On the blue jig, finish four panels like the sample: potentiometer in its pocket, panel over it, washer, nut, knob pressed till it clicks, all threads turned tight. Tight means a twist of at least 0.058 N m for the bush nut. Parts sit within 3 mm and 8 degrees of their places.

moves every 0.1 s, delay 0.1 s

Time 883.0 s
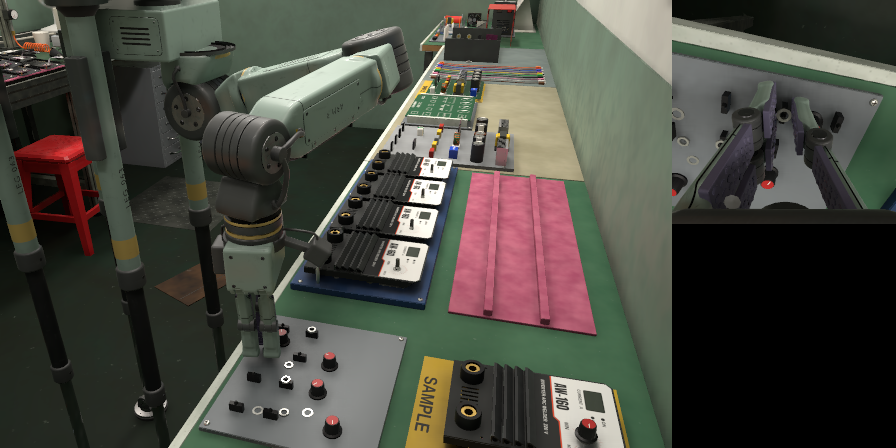C526 R478607384500600500508500600012e517540465

R501484501
R503469504
R509464512
R515471522e507490526
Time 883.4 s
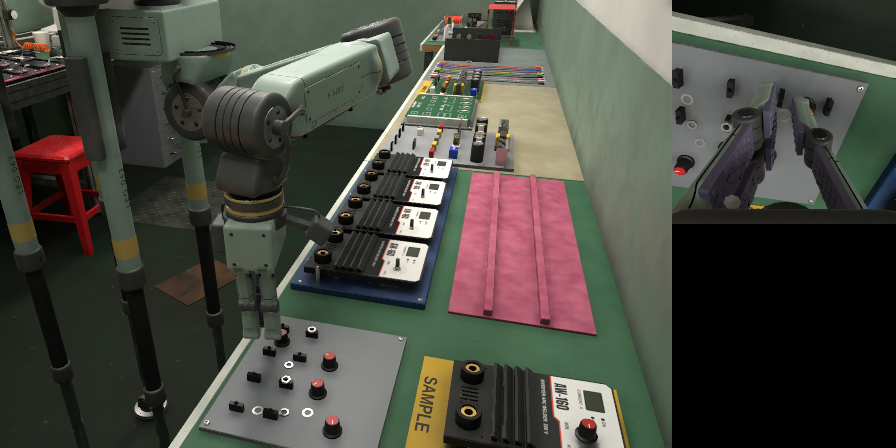C526 R479597386501600500508500600012e516535469

R524482533e516507535
R530493540e519513543
R534499544e517511549
R534500545
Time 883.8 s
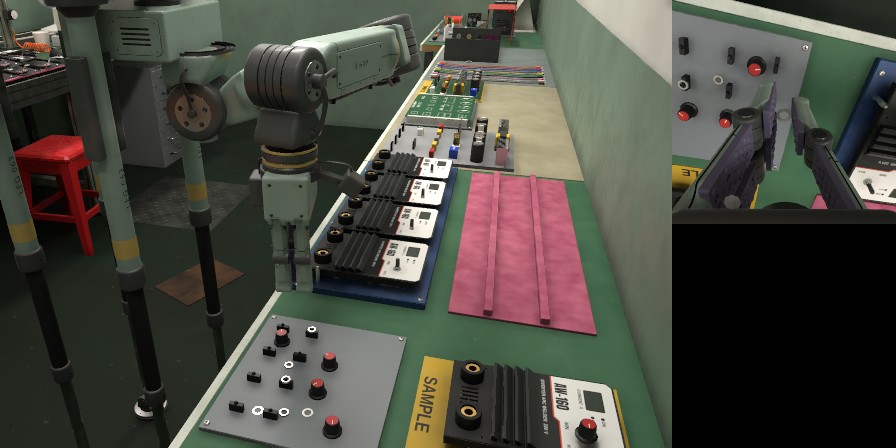C526 R491592402501600499508501600012e523538486

R533500545
R532500545
R533501545
R534501546e497500553
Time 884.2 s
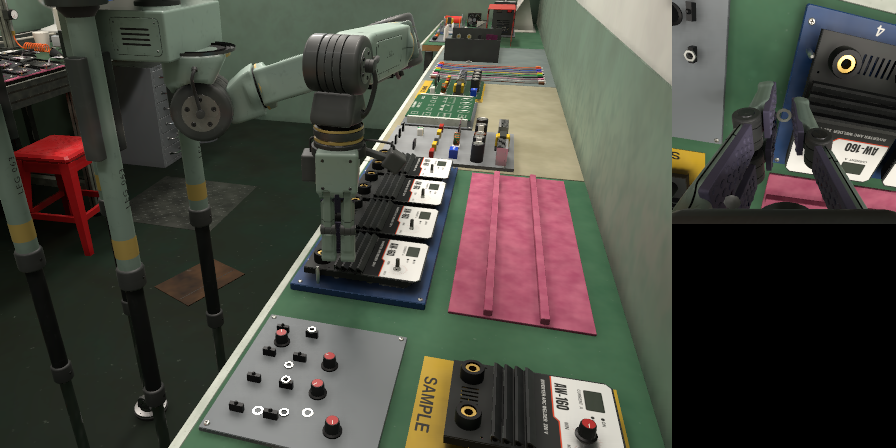C526 R505592421500600500508500600012e526540509

R533500545
R532500544
R533500544
R532500543
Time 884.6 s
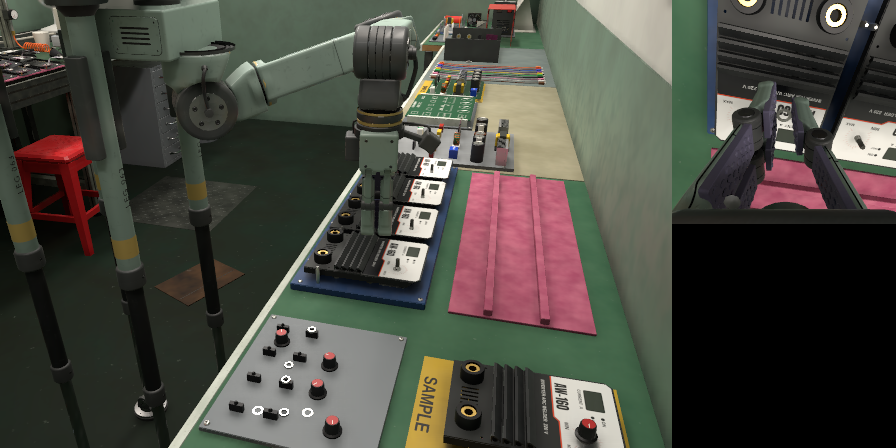C526 R519592440500600500508500600012e522541530

R530503541
R527506536
R519510525
R509512512
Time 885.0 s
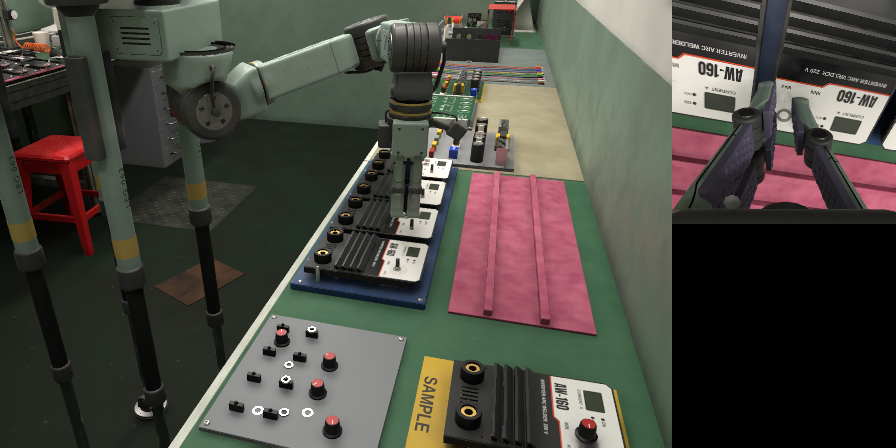C526 R530594455500600500508500600012e518545543

R502509503500500500500
hold
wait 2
R500500500
R500502500
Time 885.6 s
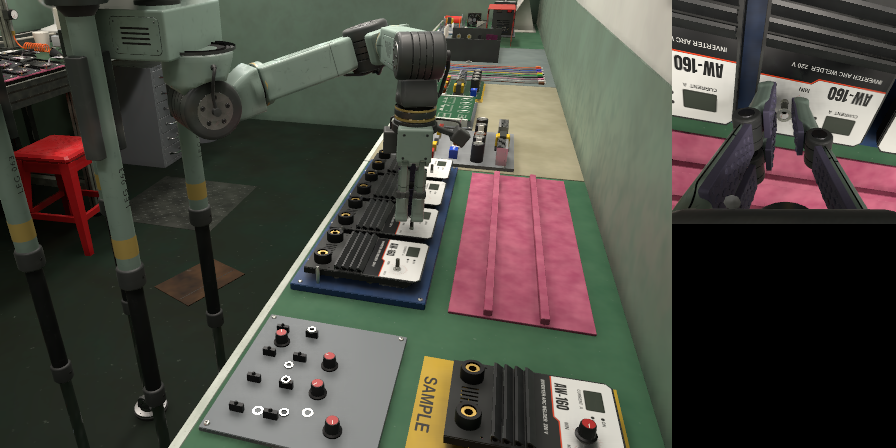C526 R531597455500600500508500600012e518546544

R500504500
R500505500
R500505500
R500505500
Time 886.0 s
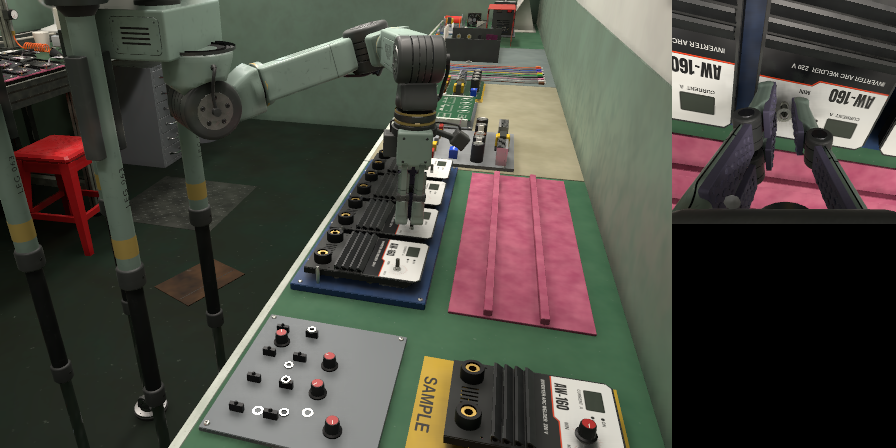C526 R531599455500600500508500600012e518547545

R500505500
R500505500
R500505500
R500505500e501506500
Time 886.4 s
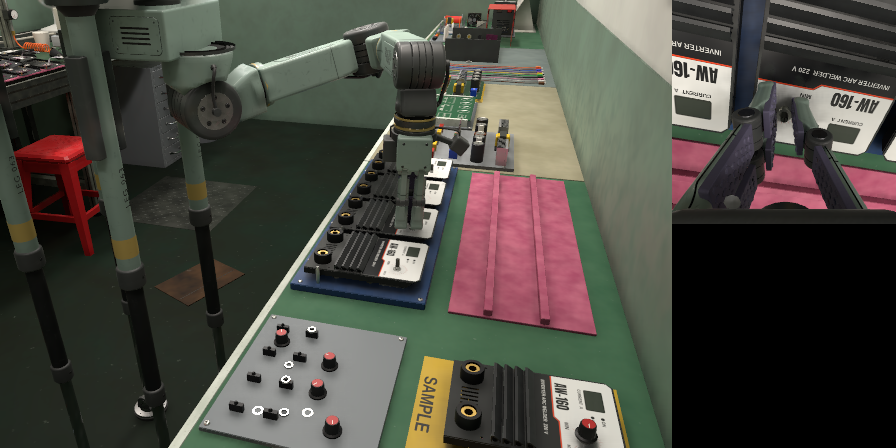C526 R531601455500600500508500600012e518548545

R500504500
hold
R500501500500500500497
hold
hold
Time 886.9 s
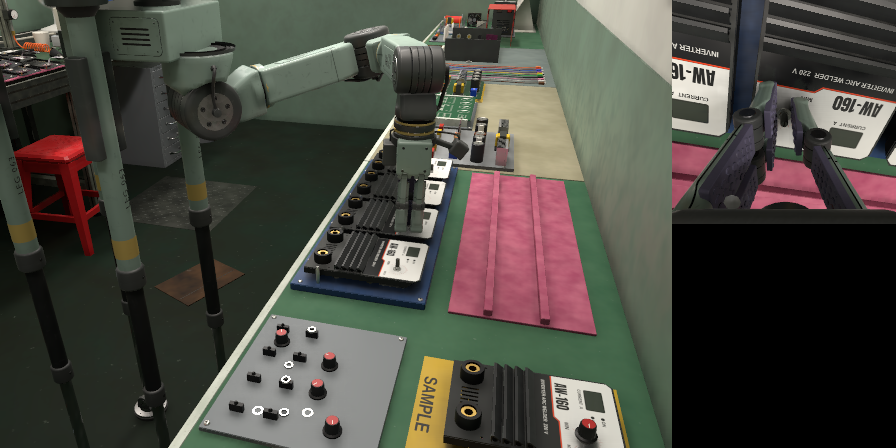C526 R531602456500600500508500600010e518549545

hold
hold
R500500500500500500508
hold
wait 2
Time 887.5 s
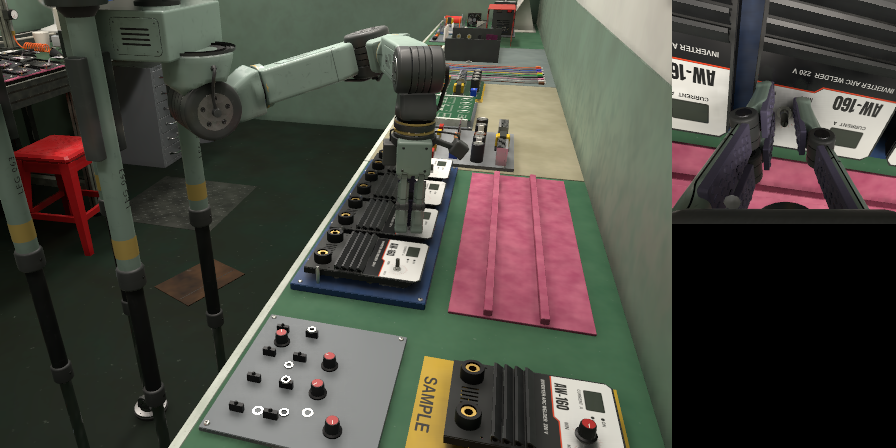C526 R531602455500600500508500600019e518549545

R500495500
R499484500
R497477494500503500513
R493479483500509500500
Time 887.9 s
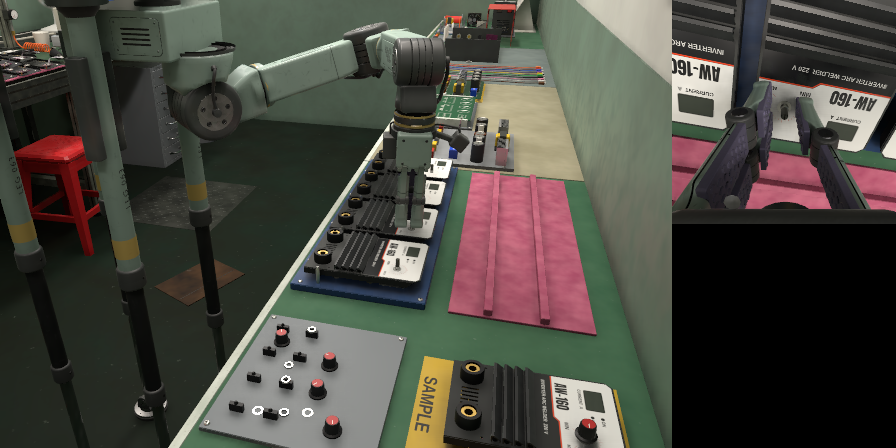C526 R530596455500600500509500600020e518546544

R488486470500516500500
R483493459500522500500
R481498453500526500500
R480500450500527500500
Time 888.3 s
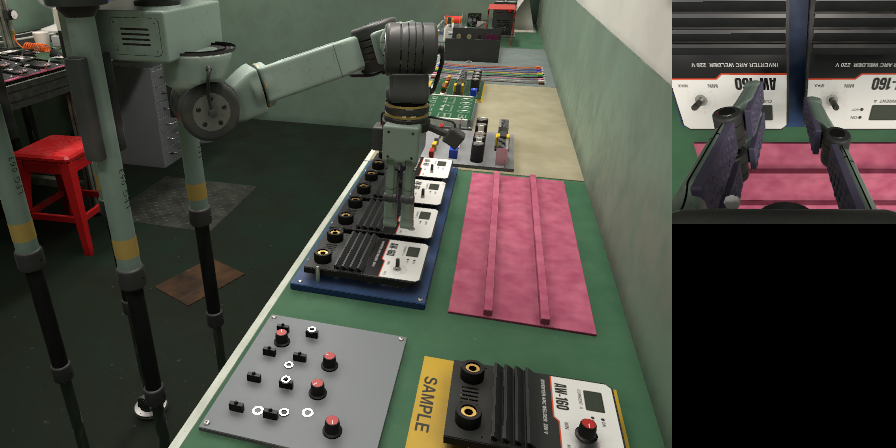C526 R524592439500600500538500593032e523544529

R479500450500527500500e512503449
R479500452500527500500e509505449
R479500450499528500500
R480500451499527499500
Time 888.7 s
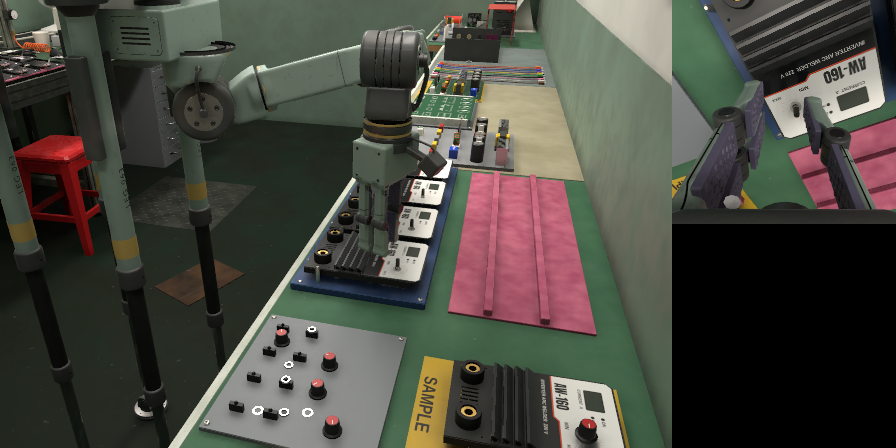C526 R515592418500600501571500571032e527545507

R479500450499527500500
R479500450500527500500
R481500451499527500500
R480500451499527500500
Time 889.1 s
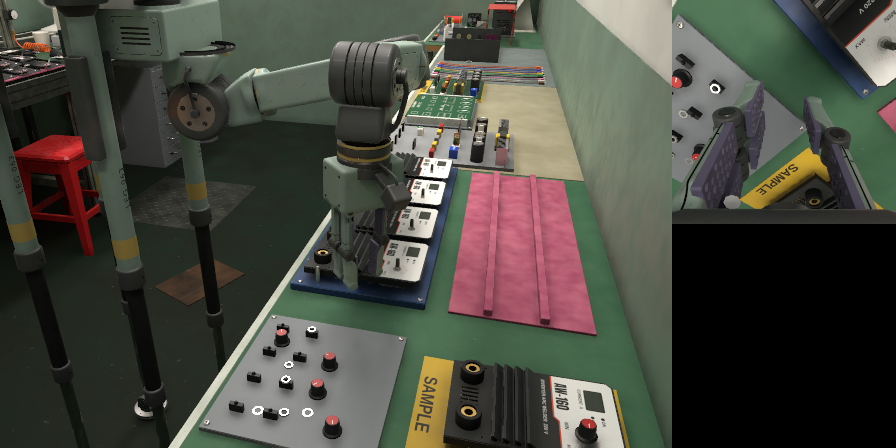C526 R506592397500600501593500538032e525546484

R480500452499526500500
R480500451499527499500
R480501451499527499500
R480504452499526500500
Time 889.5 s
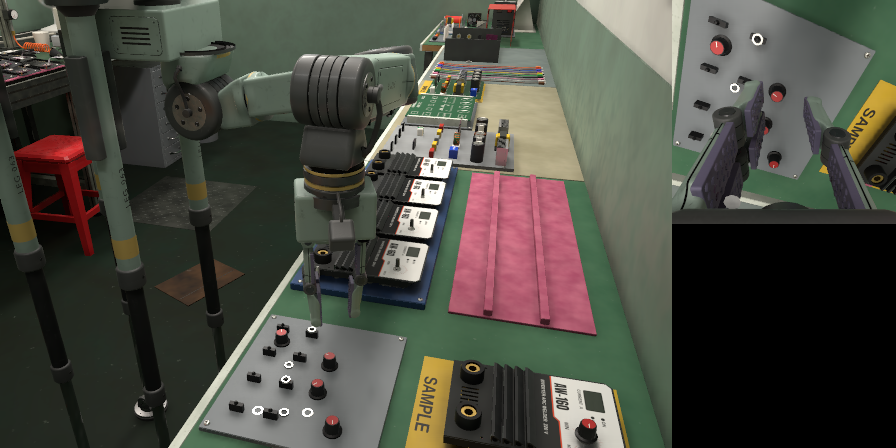C526 R498592377500600501600500499032e518546463

R483511458499523500500
R488520468499518500500
R493524481499511500500
R498522491
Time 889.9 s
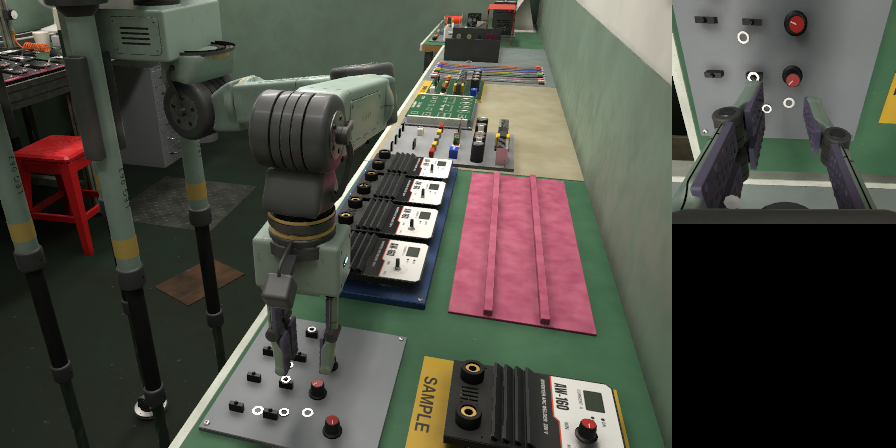C526 R492599363500600501596500473032e510551450

R500515497
R501507500500500499500
hold
hold
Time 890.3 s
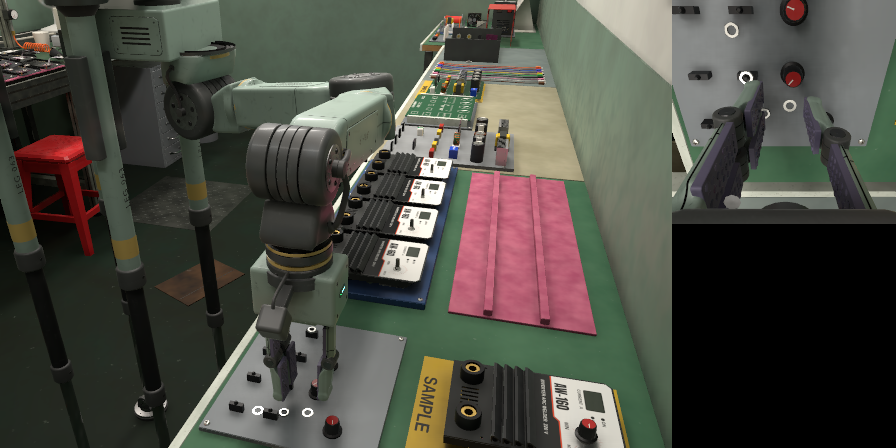C526 R492603362501600500596500472032e510552450

hold
R491502501500500502540
R481504502500500503540
R474506503500500503540
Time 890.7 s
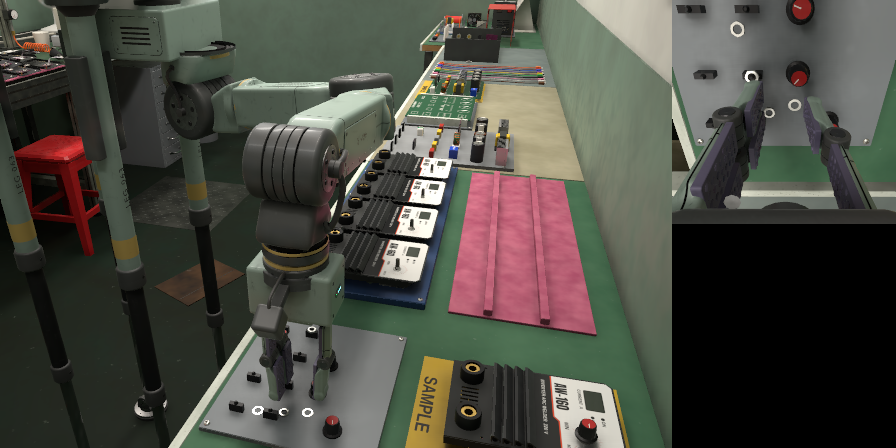C526 R488604363498600500596502472036e510553450

R474506503501500503540e498508496
R479505502501500503540
R485504501501500502540
R492502501500500501540
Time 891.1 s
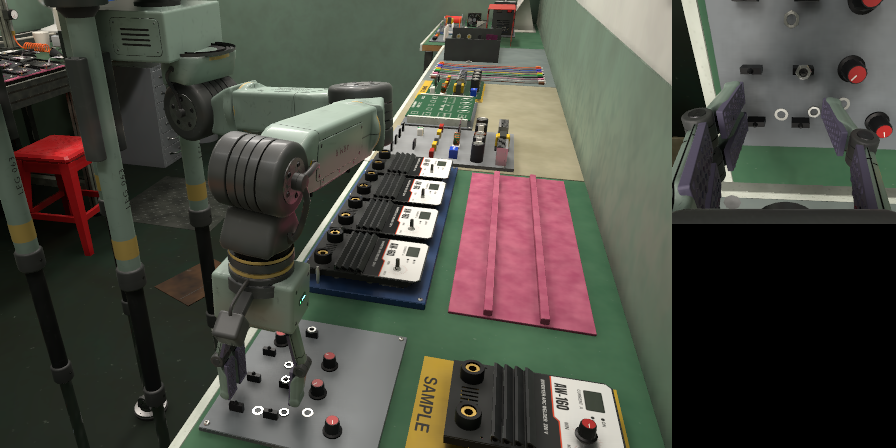C526 R479606364495600501596505472070e510555448

R497501500500500500540
hold
hold
hold
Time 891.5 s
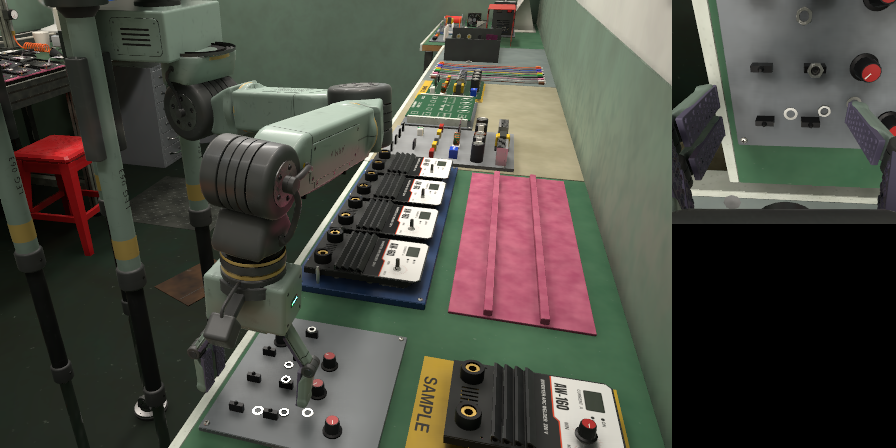C526 R478606364495600501596505472109e509556448

hold
R500505500
R500509500
R500510500
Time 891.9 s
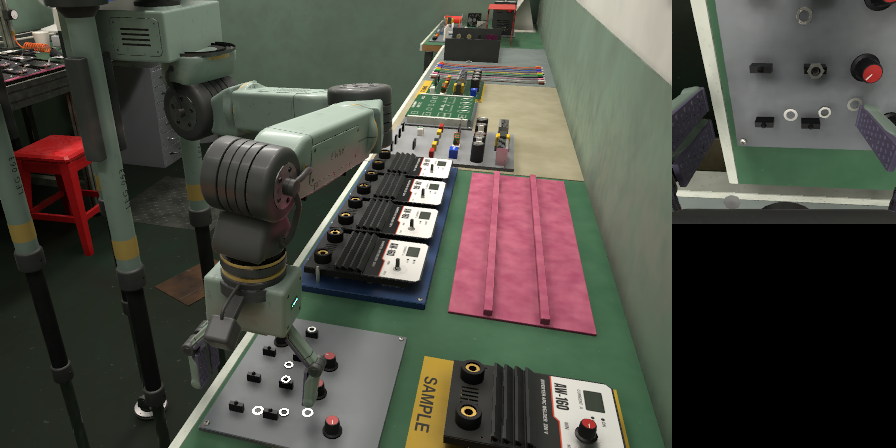C526 R478609364495600501596505472110e510556448

R500508500
R500507500
R500507501
R497504505
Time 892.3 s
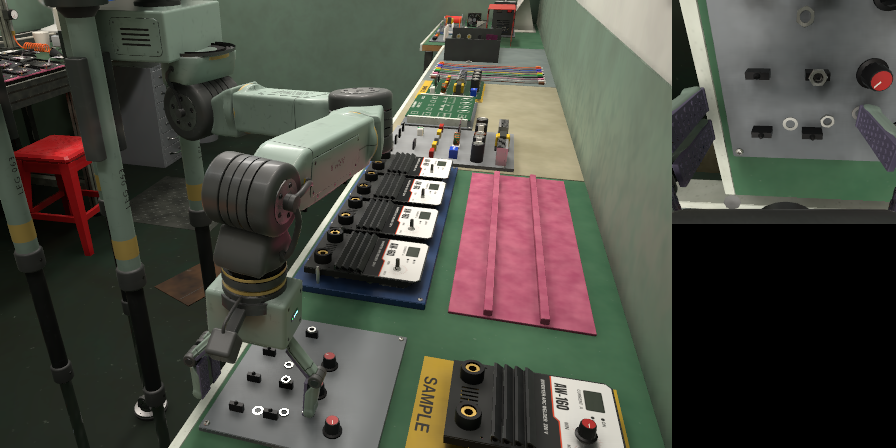C526 R478611364495600501596505472110e510558448

R494502508
R493502509
R493502508
R490502507
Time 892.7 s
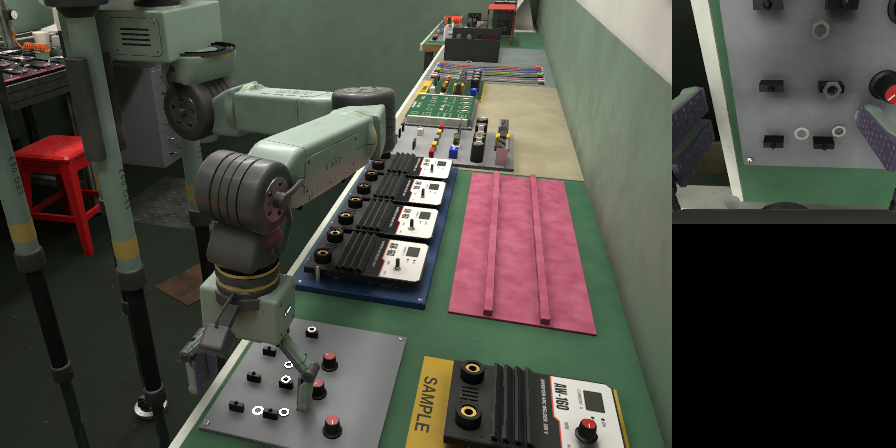C526 R476611367496600501596504472110e511558450

R487502505
R486502504
R486502504
R489501503
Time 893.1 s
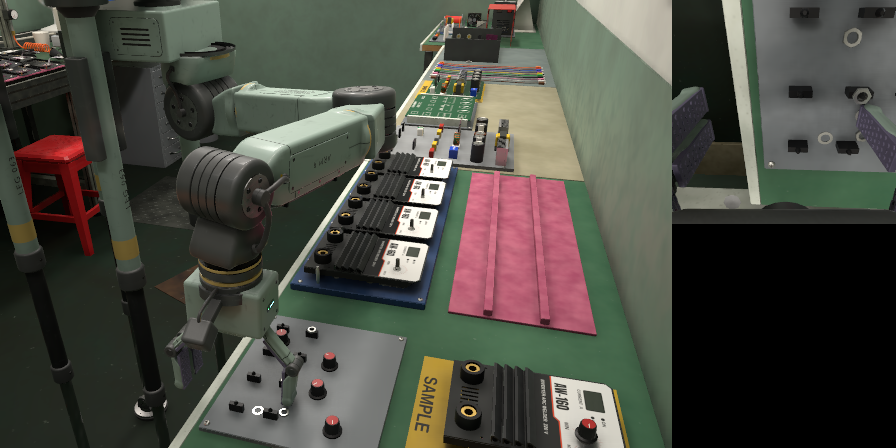C526 R471611369496600501596504472110e511557450

R492501502
R495502501
hold
hold
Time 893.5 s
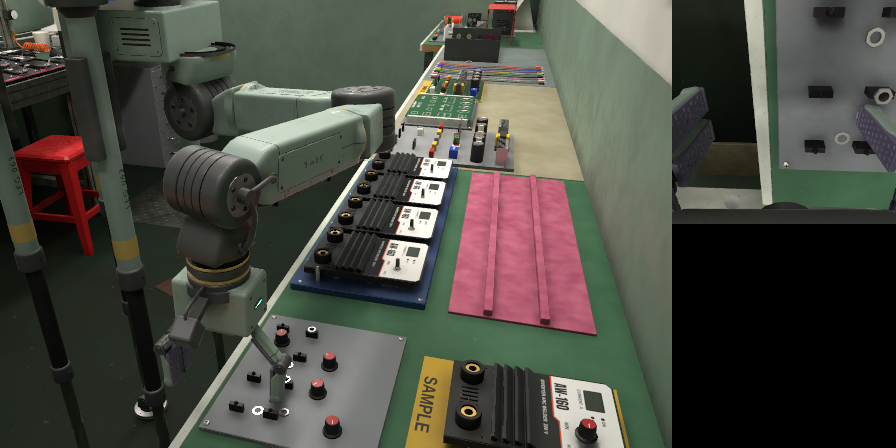C526 R469611369496600501596504472110e511557450

hold
R500500500
R500497500
R502493501
R504488501
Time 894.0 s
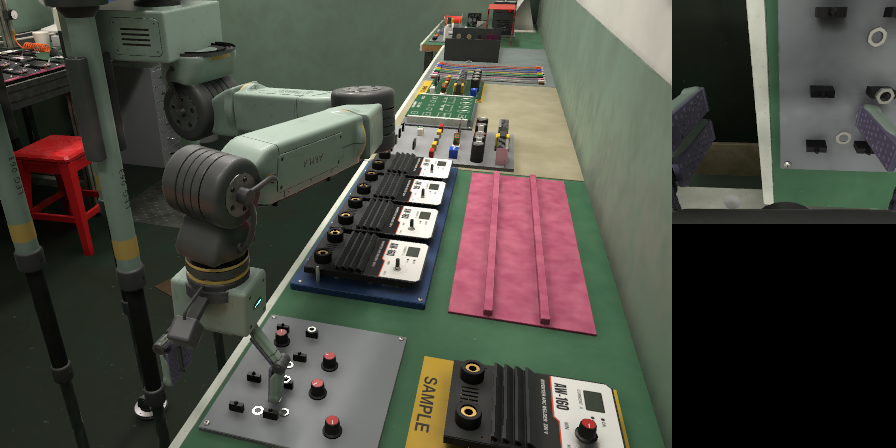C526 R469611369496600501596505472110e511557450

R505489501
R504492501
R502496500
hold
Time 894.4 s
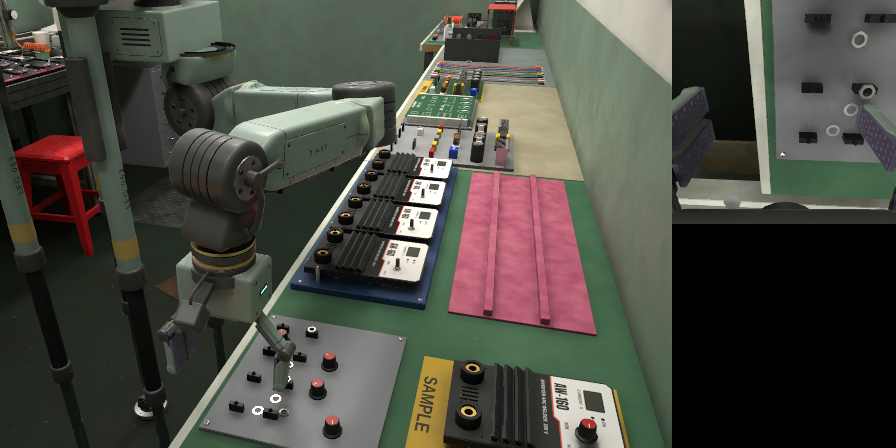C526 R470607370495600501596505472110e511555451

hold
hold
R500494500500500500460
R502489500500500500460
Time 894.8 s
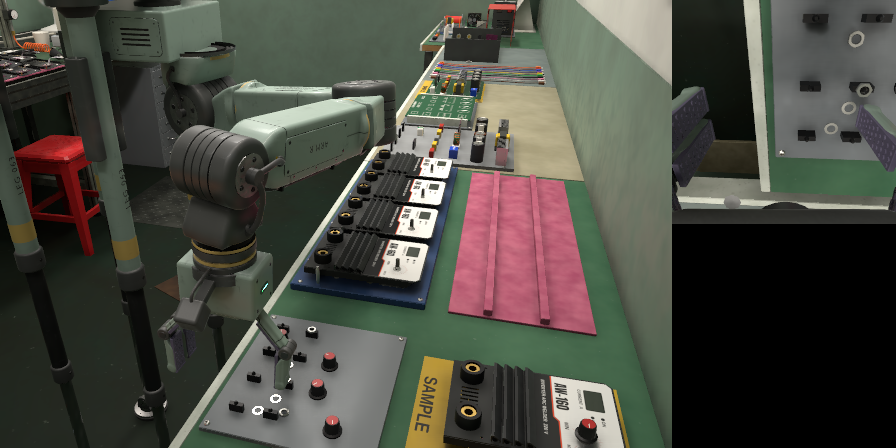C526 R470606370495600501596505472110e511555451

R510491497500500500460
R517497494500500500460
R518500494500500500460
R514500495500500500460
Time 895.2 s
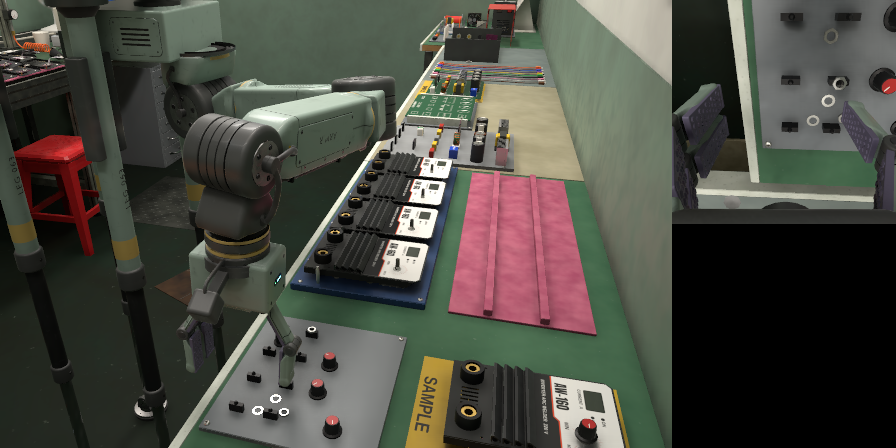C526 R476603368495600501596505472082e511554451

R508500497500500500463
hold
hold
hold
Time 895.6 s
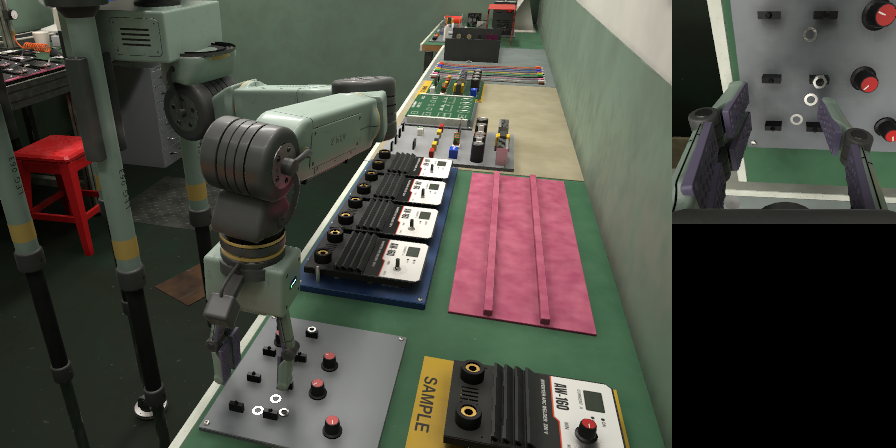C526 R478603367495600501596505472046e511554451

hold
R500501500
R500505500
R500509500
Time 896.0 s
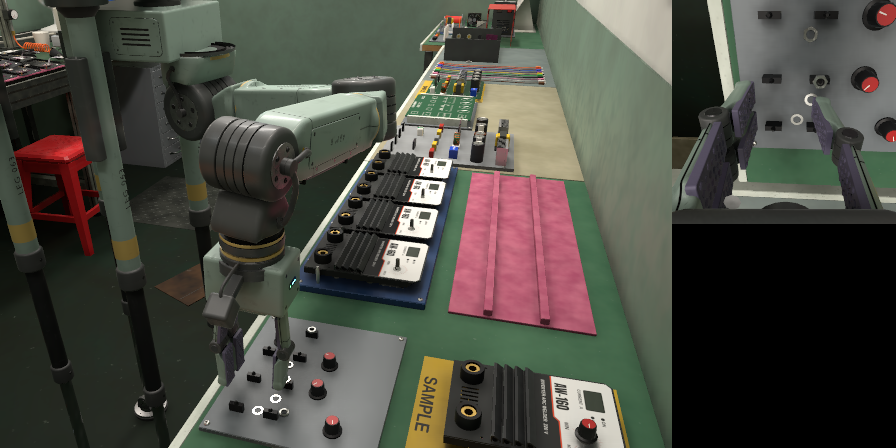C526 R478604367495600501596505472045e511554451

R500510500
R500508500
R500507500
R499506500
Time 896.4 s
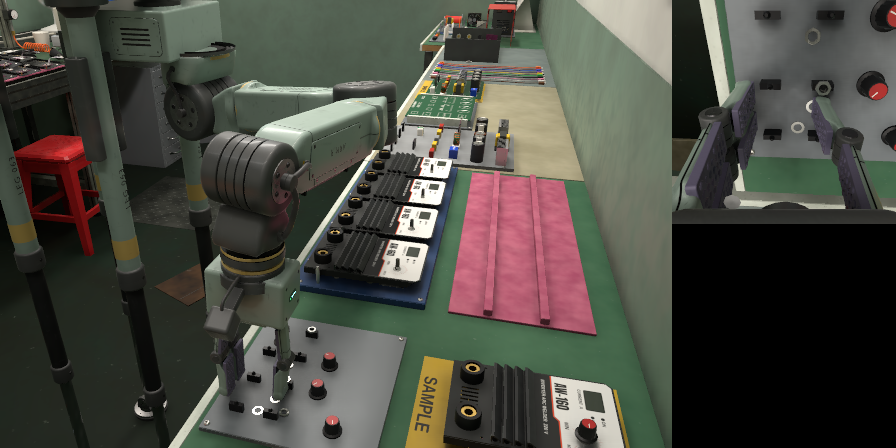C526 R478608367495600501596505472045e511556451

R495504502
R490502503
R486502504
R484502504
